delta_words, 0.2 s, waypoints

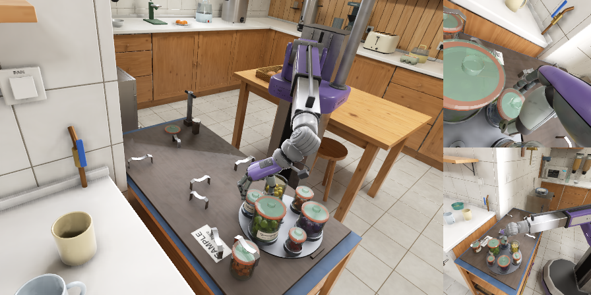R 171 583 652, 0 100 0, -100 0 -5, 62, tips 17 6 123, 24 83 123, 6 83 123, -8 28 65, -17 31 56. Base. Camera 674, 6 54 84, 99 -11 0

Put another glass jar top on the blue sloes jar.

R up 1 tipaway 0 open 1t500500500i500500501m500501500r500501500l501499501
